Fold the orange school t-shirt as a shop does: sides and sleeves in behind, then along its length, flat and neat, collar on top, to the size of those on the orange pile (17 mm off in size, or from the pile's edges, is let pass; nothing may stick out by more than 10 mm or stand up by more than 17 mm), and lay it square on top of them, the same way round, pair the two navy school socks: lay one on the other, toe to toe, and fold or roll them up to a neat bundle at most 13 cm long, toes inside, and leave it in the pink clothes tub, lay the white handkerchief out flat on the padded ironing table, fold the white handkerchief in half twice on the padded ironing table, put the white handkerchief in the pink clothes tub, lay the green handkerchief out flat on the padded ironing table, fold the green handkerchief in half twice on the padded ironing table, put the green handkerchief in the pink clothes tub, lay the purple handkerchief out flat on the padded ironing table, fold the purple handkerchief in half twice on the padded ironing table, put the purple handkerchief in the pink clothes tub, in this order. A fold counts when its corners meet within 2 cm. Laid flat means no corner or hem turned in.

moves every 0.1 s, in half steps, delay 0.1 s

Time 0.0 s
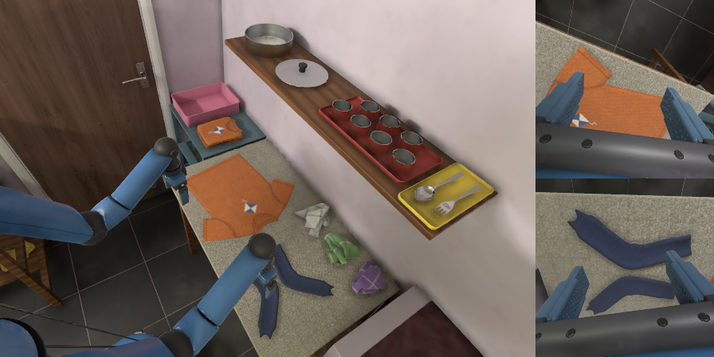C548 R506738352500600500431500572094e457695291 L428729431500600500431500572094e382695370

hold
B501502499
B504507498
B509515496
B513522493
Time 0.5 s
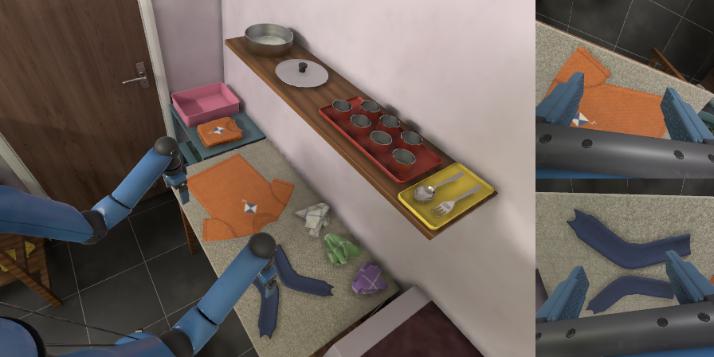C548 R506738353500600500431500573094e456695292 L428728432500600500431500573094e382695371

B517529491
L498504508 B521535490
B524541488
B527546486
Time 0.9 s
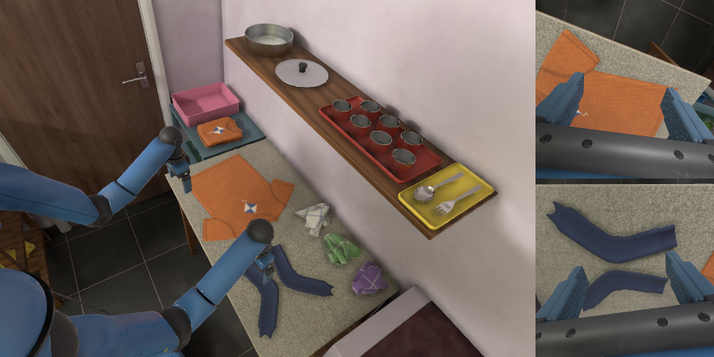C548 R504738366500600500433500574094e453695304 L429729447500600500433500575094e381695385

B529550485
B531553484
B533555483
B534556482
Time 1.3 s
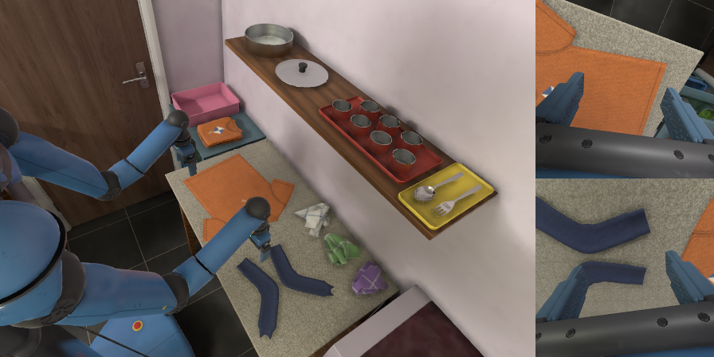C548 R502738385500600500437500578094e448695326 L430728470500600500437500578094e380695410

B535557482
B534557483
B533555484
B532553484
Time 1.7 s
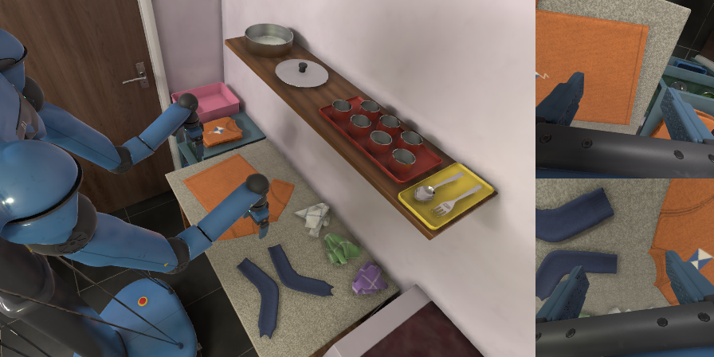C548 R501738408500600500441500581094e444695351 L434729497500600500441500581094e380695439

B530550484
B527546486
B524541488
B521536489
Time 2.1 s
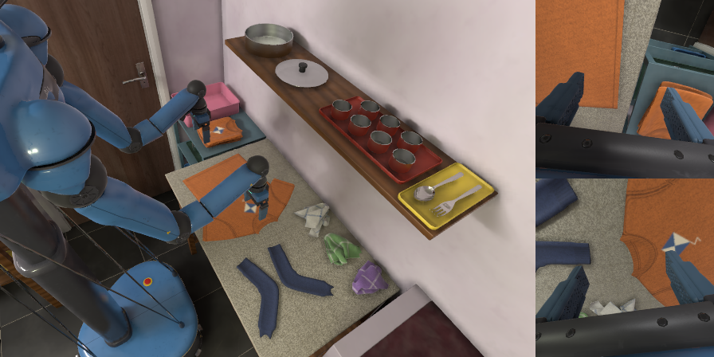C548 R501738427500600500445500584094e442695373 L438729519500600500445500584094e382695465

B517530491
B513523493
B509516495
B505509497
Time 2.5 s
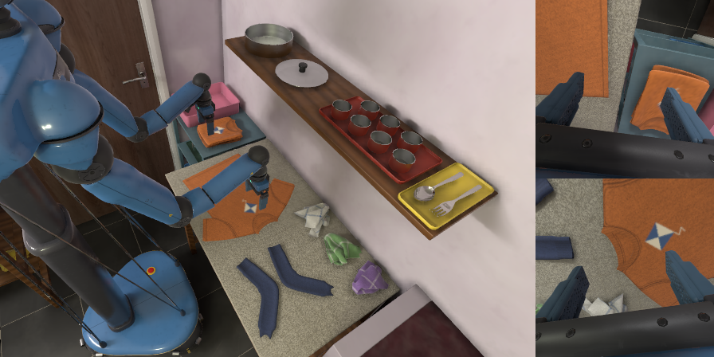C548 R501738438500600500447500585094e441695387 L441729531500600499447500585094e384695480

R500498494
hold
hold
hold
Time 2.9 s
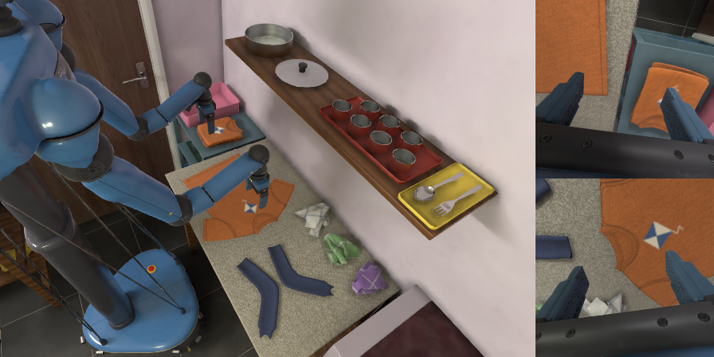C548 R502738438500600500448500585094e441695389 L442728531500600500448500585094e384695482

hold
hold
R499498496500486500500 L497500514
R501496490500472500500 L492498525
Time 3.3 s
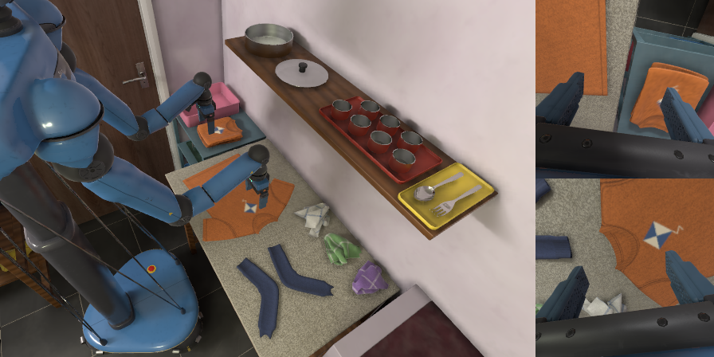C548 R501738438500600500444500583094e440695389 L441729533500600500448500585094e384695483

R499496487500466500500 L491496529500502500500
R499496487500466500500 L491496529
R501496488500466500500 L491498529
R501496488500466500500 L490498531500502500500
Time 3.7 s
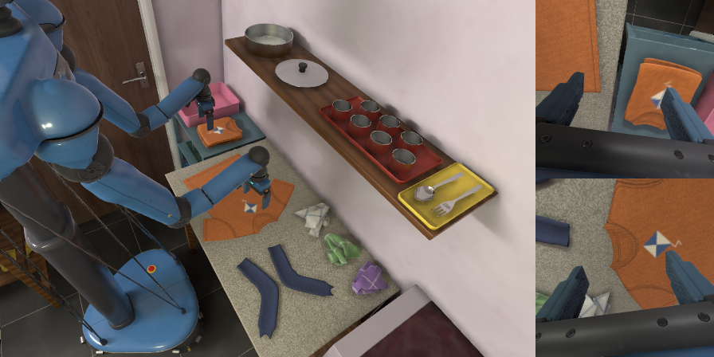C548 R502737436500600500426500568094e440696388 L440728539500600500448500586094e384693486

R499496489500468500500 L490498531
R499496489500468500500 L491498529
R501496488500468500500 L491496529
R501496488500468500500 L491496529502502500500
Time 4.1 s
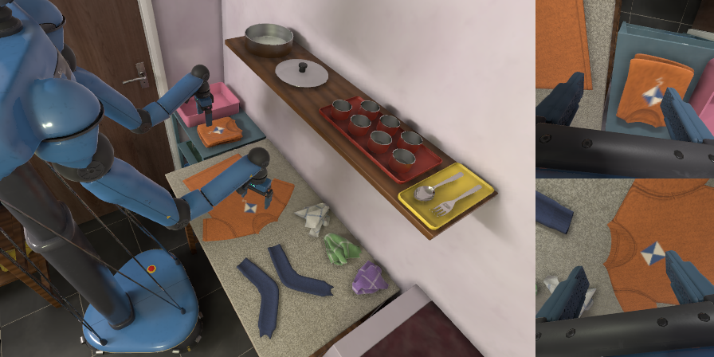C548 R502737433500600500412500547094e439696387 L437728545500600499449501586094e385692489

R499496489500466500500 L491498529
R499496489500466500500 L490498531500502500500
R501496488500468500500 L490498531
R501496488498468500500 L490498531
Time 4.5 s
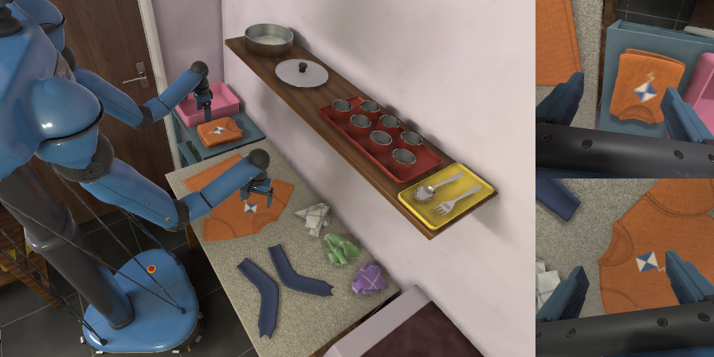C548 R502736431500600500402500519094e439697385 L435727553500600500451500587094e385689494

R499496487498466500500 L493496529500502500500
R499496489500466500500 L493496529
R501496490500468500500 L491498529
R501496488500468500500 L491496529
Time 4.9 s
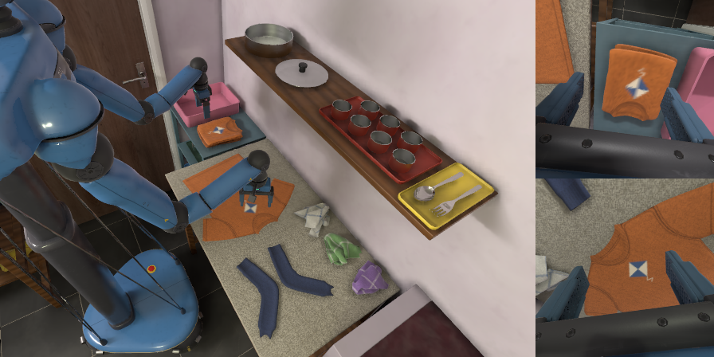C548 R502735428500600500400500496094e438697384 L433727559500600499451500587094e386687497

R501496488500468500500 L491496529500502500500
R501494490500468500500 L490498531
R499494489500466500500 L490498531502502499500
R499496487500466500500 L491498529
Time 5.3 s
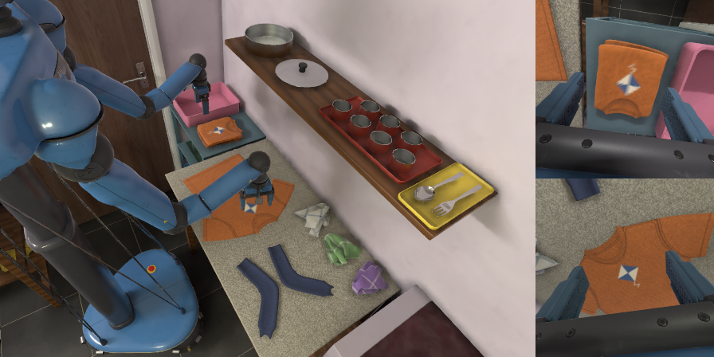C548 R502734426500600500404500471094e438698383 L432727566500600500452500588094e386685502

R499498487500468500500 L491498529500502500500
R499496487500468500500 L491496529
R501496490500468500500 L491496529
R501496490500470500500 L493496529
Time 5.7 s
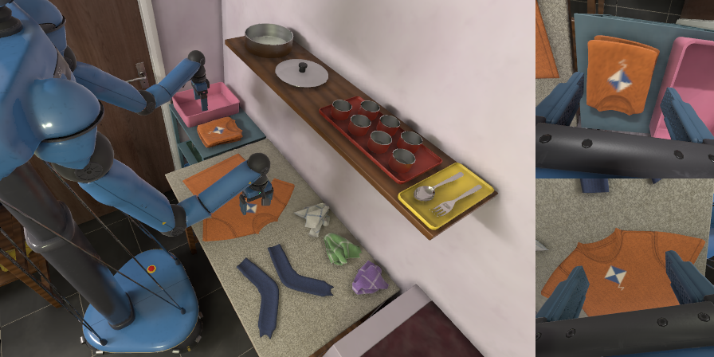C548 R502733423500600500415500447094e437698382 L429726572500600500453500588094e386682506

R500498494500480500500 L496498517
hold
hold
L499500498500502500500
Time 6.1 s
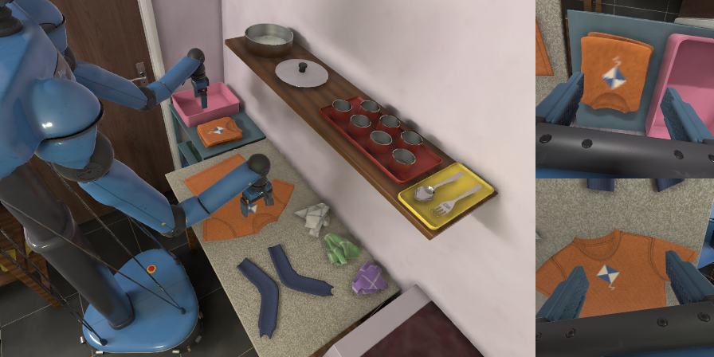C548 R502733422500600500422500437094e437698381 L429726575500600500453500588094e386680509

hold
hold
R498514501500500500496 L501518471500514500496
R493530502500500500491 L502536443500530500491
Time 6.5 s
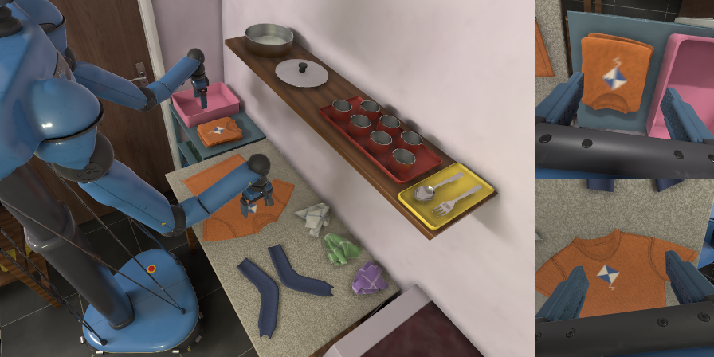C548 R502733422500600500422500438094e437698382 L429726575500600500455500589094e386680509

R491536502 L501542432500536500500
R491534502500500500489 L501540432500534500487
R491534502 L503542433500534500500
R491534502500500498495 L500544434500536500495
